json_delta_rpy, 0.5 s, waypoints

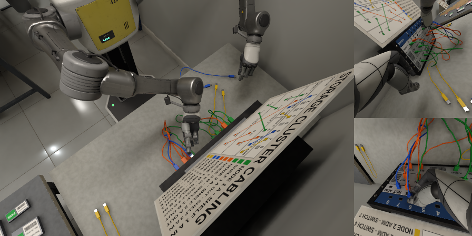R 744 -96 258, 78 -63 -1, 2 4 -100, 0, tips 17 41 135, 17 62 137, 7 49 68, -11 47 60. L 622 348 193, 14 -21 -97, -66 71 -25, 11, tips 15 -31 134, 16 -70 135, 7 -47 80, -11 -43 71. Base. Camera 830 -220 941, -29 24 -93, 65 76 -1

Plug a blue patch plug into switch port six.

{"right": {"position": {"x": 10.0, "y": 0.1, "z": 1.4}, "rotation": {"roll": 0.0, "pitch": -0.2, "yaw": 0.3}, "thumb": {"thumb_x": 10.0, "thumb_y": 37.8, "thumb_z": -18.5}, "index": {"index_x": 9.1, "index_y": -39.4, "index_z": -21.1}, "middle": {"middle_x": 0.0, "middle_y": 0.0, "middle_z": 0.1}, "ring": {"ring_x": 0.0, "ring_y": 0.0, "ring_z": 0.1}}, "left": {"position": {"x": 0.5, "y": 0.0, "z": -0.4}, "thumb": {"thumb_x": -0.4, "thumb_y": -0.2, "thumb_z": 0.0}, "index": {"index_x": 0.1, "index_y": 0.4, "index_z": 0.7}, "middle": {"middle_x": 0.1, "middle_y": -0.1, "middle_z": -0.6}, "ring": {"ring_x": -0.1, "ring_y": 0.3, "ring_z": -0.6}}, "base": {"forward": 0.1, "left": 0.0, "turn_left": 0.0}}
